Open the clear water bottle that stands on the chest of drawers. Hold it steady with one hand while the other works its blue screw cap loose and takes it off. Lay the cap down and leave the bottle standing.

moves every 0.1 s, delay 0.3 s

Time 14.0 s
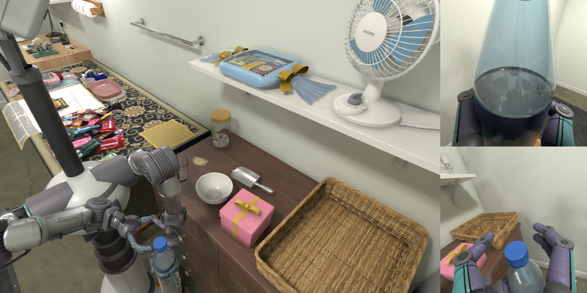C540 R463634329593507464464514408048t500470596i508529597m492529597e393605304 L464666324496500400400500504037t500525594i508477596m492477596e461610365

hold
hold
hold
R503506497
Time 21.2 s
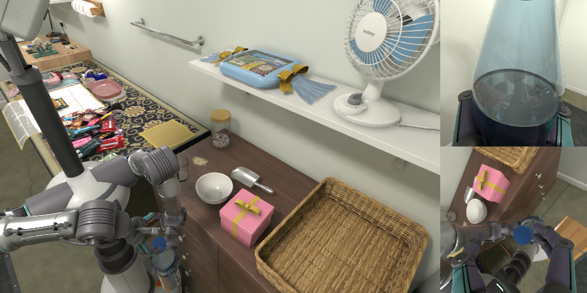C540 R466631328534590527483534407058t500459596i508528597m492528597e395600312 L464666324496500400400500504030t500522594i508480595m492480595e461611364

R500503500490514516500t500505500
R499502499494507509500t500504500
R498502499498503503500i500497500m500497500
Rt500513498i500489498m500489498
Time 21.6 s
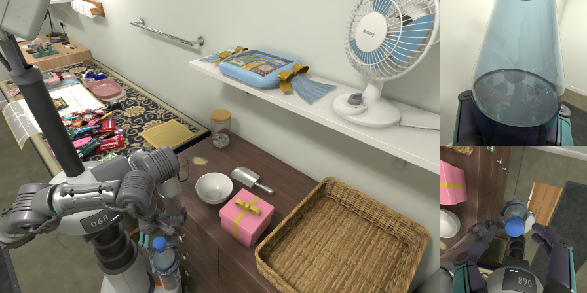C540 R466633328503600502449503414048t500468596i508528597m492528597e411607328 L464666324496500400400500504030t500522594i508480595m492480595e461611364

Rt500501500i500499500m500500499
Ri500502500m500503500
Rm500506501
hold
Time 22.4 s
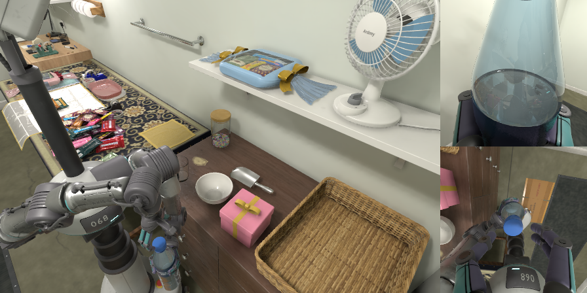C540 R465633328500600500446500416044t500472596i508527597m492527597e412608329 L464666324496500400400500504030t500522594i508480595m492480595e461611364

hold
R499502499t500501500m500499500
R498507499t500505500i500496500m500497500
R497513500t500501500i500499500m500499500
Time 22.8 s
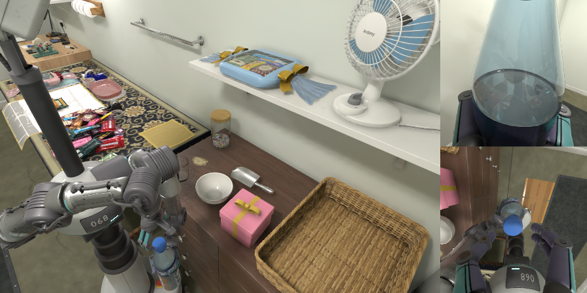C540 R465633328500600500446500416044t500472596i508527597m492527597e412608329 L464666324496500400400500504030t500522594i508480595m492480595e461611364

R496518501
R497520501i500501500
R498516499
R499510498t500502500i500498500m500498500
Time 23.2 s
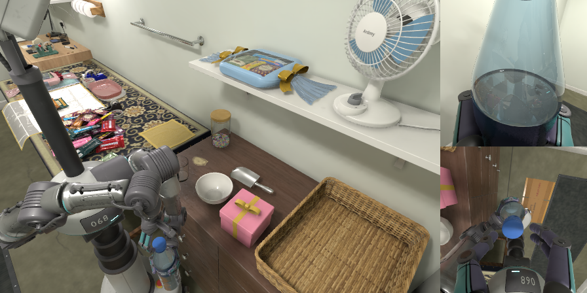C540 R465637329500600500446500416040t500474596i508525597m492526597e409605327 L464666324496500400400500504030t500522594i508480595m492480595e461611364

R499505499t500505500i500495500m500495500
R499502499
Rt500505500i500495500m500495500
Rt500505500i500495500m500495500
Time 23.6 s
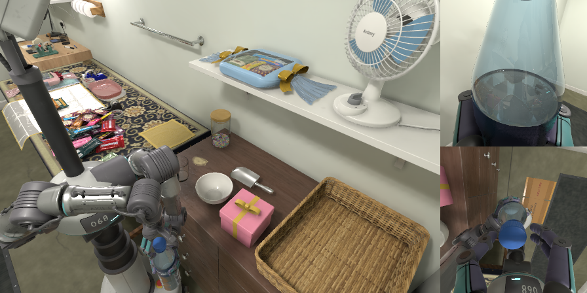C540 R464642329500600500446500416038t500475596i508524597m492525597e408604326 L464666324496500400400500504030t500522594i508480595m492480595e461611364

Rt500505500i500495500m500494500
Rt500500499i500495500m500494500
Ri500501500m500494500
Rt500508498i500496499m500496499
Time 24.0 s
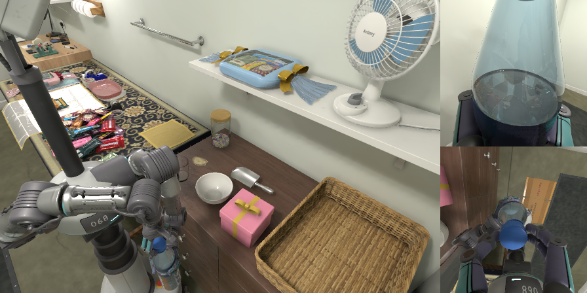C540 R464642329500600500446500416029t500479597i508519597m492519597e408604326 L464666324496500400400500504030t500522594i508480595m492480595e461611364

Rt500519494i500490497m500490496
Rt500525490i500484494m500485494
Rt500519493i500487496m500487495
R499501498500499500500i500486495m500486495
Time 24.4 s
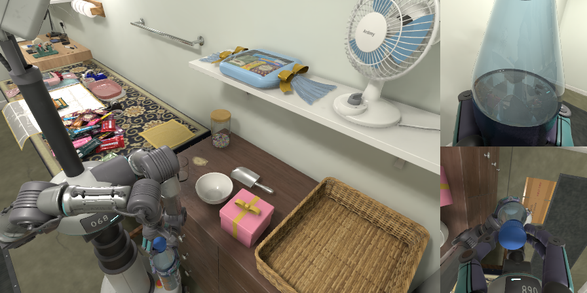C540 R464642329500600500446500416026t500480596i508518597m492517597e408604326 L464666324496500400400500504030t500522594i508480595m492480595e461611364

R499501498500495500500m500485495
R499500498500489500500t500519493i500485495
R499500498500478500500
R499501499500468500500t500520492m500485494e503505497
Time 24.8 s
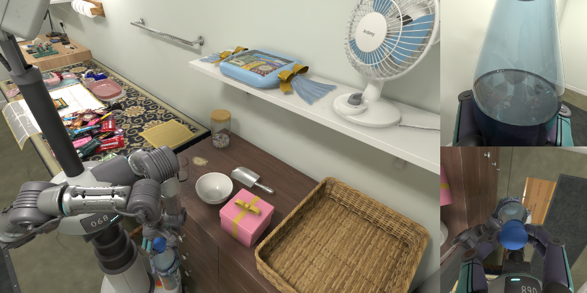C540 R464642329500600499449500414025t500481596i508518596m492517597e408604326 L464666324496500400400500504030t500522594i508480595m492480595e461611364

R499501499500458500500m500484494
R499500498500450500500t500521492i500484495
R499500498500445500500t500521491
R500500499500444500500t500522491i500483494m500483494
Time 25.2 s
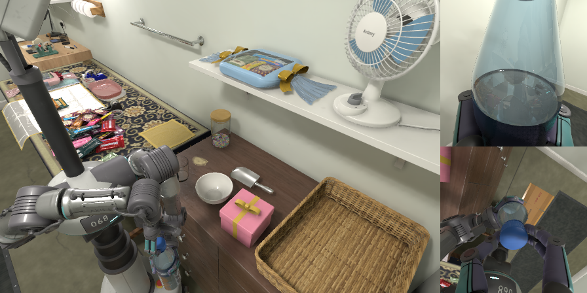C540 R464642329500600499492499400025t500481596i508518596m492517597e408606324 L464666324496500400400500504030t500522594i508480595m492480595e461611365

R500500499500444500500
R499500498500444501500m500483493e505507497
R499500498500444500500t500523490i500482494m500482493
R499500498501444500500
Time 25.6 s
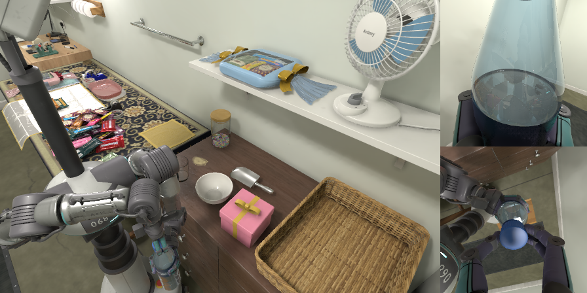C540 R464642329501600500568499427025t500481596i508517596m492517597e408607321 L464666324496500400400500504030t500522594i508480595m492480595e461610365

R499500499500444500500t500524489i500481493m500481492
R499500498500444500500
R499500498500444501500
R499500499500444501500e506507501
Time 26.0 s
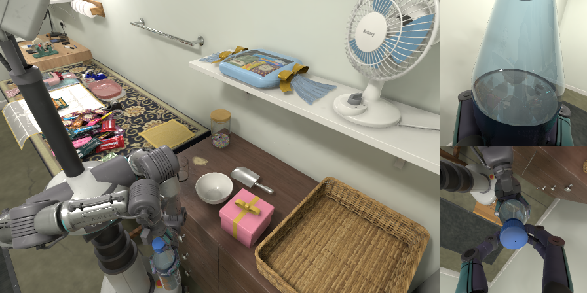C540 R464642329501600500600499502024t500481596i508518596m492517597e409609318 L464666324496500400400500504030t500522594i508480595m492480595e461610364

R499500499500444500500
R499500498500444500500
R499499498500444500500
R499499499500444500500
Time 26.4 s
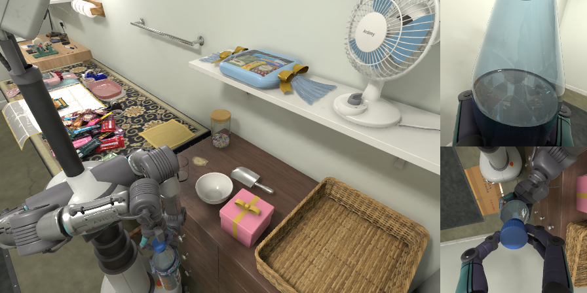C540 R464641329500600500566500575024t500481596i508518596m492517597e410611317 L464666324496500400400500504030t500522594i508480595m492480595e461610364

R499499499500444500500e506506504
R499499498500445500500
R499499498499447500500
R499498499499451500500
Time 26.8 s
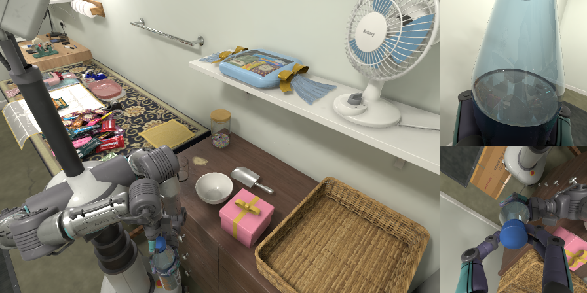C540 R464641329500600501488499599024t500481596i508518596m492517597e411613316 L464666324496500400400500504030t500522594i508480595m492480595e461610364

R499500499500462500500
R499501498500476500500
R499501498500489500500
hold
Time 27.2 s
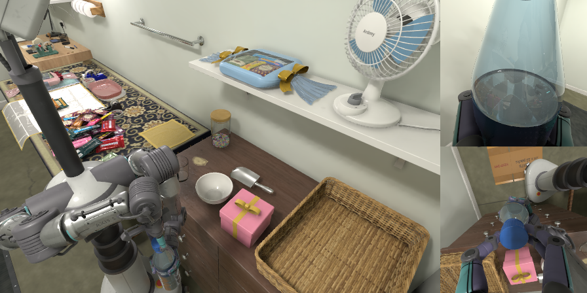C540 R464640329500600500427500568024t500481596i508518596m492517597e412614316 L464666324496500400400500504030t500522594i508480595m492480595e461611364

R499501499500499500500
hold
hold
R500497498 L500501499
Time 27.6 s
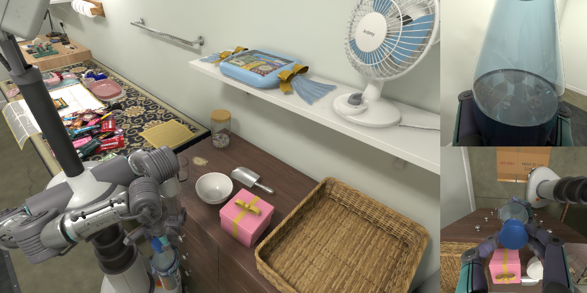C540 R464641329500600500420500560024t500481596i508518596m492517597e412614316 L464666324496500400400500504030t500522594i508480595m492480595e461611364

R500494498 L500503498
R499491499 L500504498
R498490499 L500503499
R496492497 L501502500
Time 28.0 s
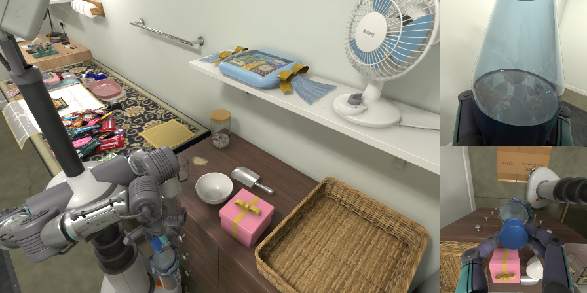C540 R464639329500600500420500560024t500481596i508518596m492517597e412614317 L464667324496500400400500504030t500522594i508480595m492480595e462611364

R495494494 L503500501
R492495491e495492501 L506498503
R490497490e492491498 L509496506
R489498490e491493496 L511493509
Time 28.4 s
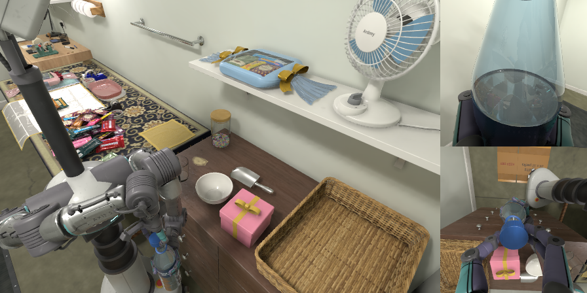C540 R463635328500600500420500560024t500481596i508518596m492517597e411612318 L465668325496500400400500504030t500522594i508480595m492480595e462612364

R490499490e492494495 L514489511
R491500491e493494497 L516484512
R493501492e495495499 L517481513
R495501494 L519477516
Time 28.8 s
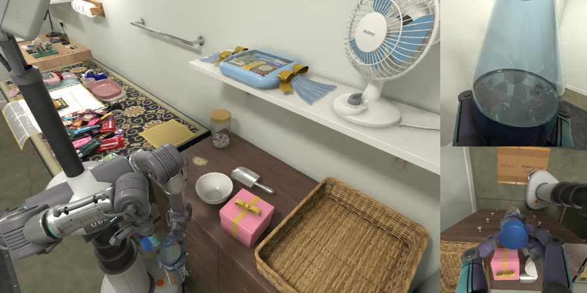C540 R459634324500600500420500560024t500481596i508518596m492517597e407609314 L470664329496500400400500504030t500522594i508480595m492480595e464609368

R497500496 L522473518
R498501497 L525470520501499500500e495481525
L528469523501497500500e494483526
L531469527500494500500e495485528
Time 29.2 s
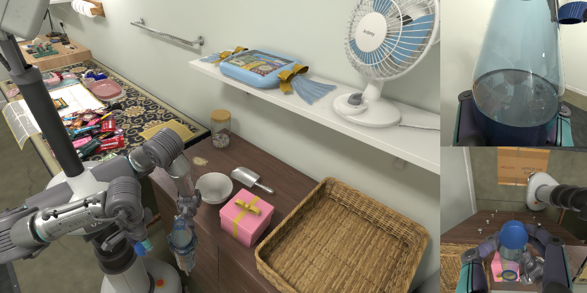C540 R457633322500600500420500560024t500481596i508518596m492517597e404608312 L478655337496500400400500504030t500522594i508480595m492480595e463601377

L535470530500490500500e497487528
L537472532500487500500e498490527
L538476534500486500500e500493524
L539480535500484500500e503497522
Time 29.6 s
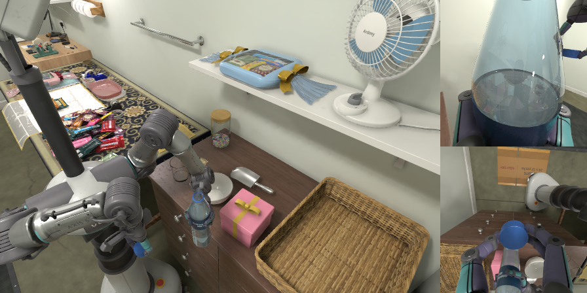C540 R457634322500600500420500560024t500481596i508518596m492517597e404608312 L492641350505500400400500495030t500522594i508480595m492480595e459594387

L540483536500482499500e506499520
L541488536500480499500e510503510
L541491536500479500500e513506505
L541494536500478500500i500525490m500523492e514507509
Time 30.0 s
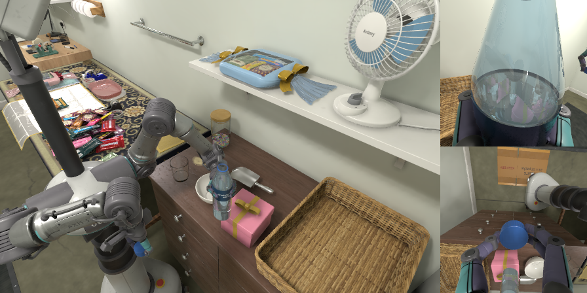C540 R457634322500600500420500560024t500481596i508518596m492517597e404608312 L509632366528500404404500472030t500522594i508480595m492480595e459592395

L541498537501477500500e516508513
L542502537501477500500e519511513
L542505536500477500500e521513513
L542508536500476499500e522516513
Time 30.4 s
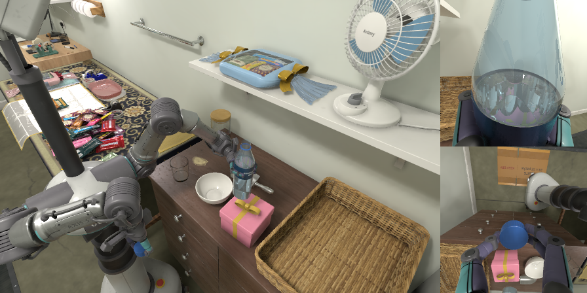C540 R457634322500600500420500560024t500481596i508518596m492517597e404608312 L527629384557499418418500443030t500522594i508480595m492480595e463594397

L541511535500477499500e523518512
L539514533500478500500e523520514
L537517531500479500500e522522517
Rt500523490i500480492m500480492 L535519529500481500500e522525516
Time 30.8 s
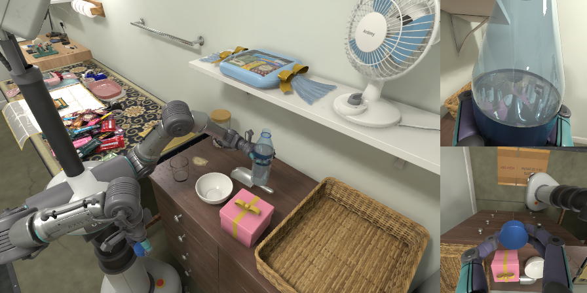C540 R457634322500600500420500560024t500481596i508518596m492517597e404608312 L545633401581498441441500419030t500522594i508480595m492480595e471600401

L532521527500483500500e523528513
L529522524500485500500
L526523521501487500500
L523525518501489500500
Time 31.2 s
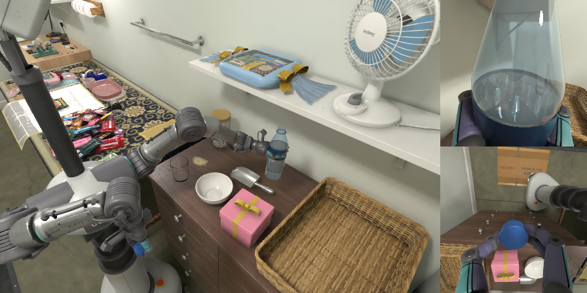C540 R457633322500600500420500560024t500481596i508517596m492517597e404608312 L561641416594498466466499406030t500522594i508480595m492480595e480609406

L520525515500491500500
L517525513500492501500
L514524511500493501500e510532518
L511523508500495500500e505530520
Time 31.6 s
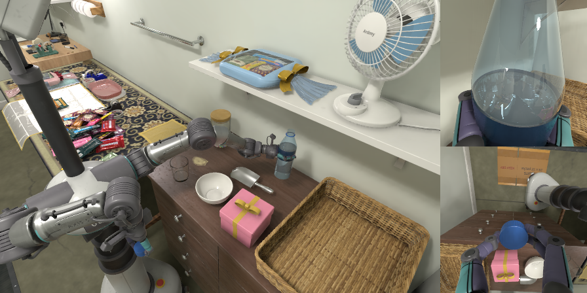C540 R457634322500600500420500560024t500481596i508517596m492517597e404608312 L571651426598498482482500402030t500522594i508480595m492480595e486621410

L508522506500496500500e503529518
L505520504500496500500e503527513
L502518503e502525510
L501516500500499501500e500522510
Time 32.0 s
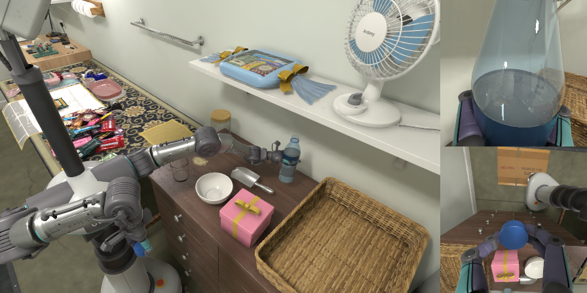C540 R457634322500600500420500560024t500481596i508517596m492517597e404608312 L577662431600498490490499400030t500522594i508480595m492480595e489633416

L500513499501499501500
L498510499
L497508498500500500500
L497505498e499510506
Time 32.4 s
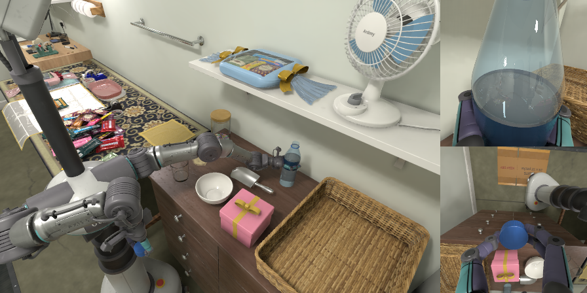C540 R457634322500600500420500560024t500481596i508517596m492517597e404608312 L579669433600498494494499400030t500522594i508480595m492480595e490641419

L497502498e499507507
Le500506505
hold
hold
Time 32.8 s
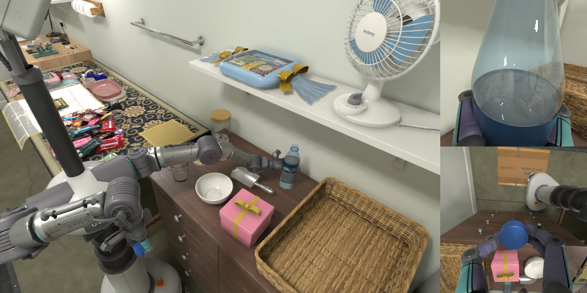C540 R457633322500600500420500560024t500481596i508517596m492517597e404608312 L579672433600498494494499400030t500522594i508480595m492480595e489643420

L497501498
hold
hold
R500500499
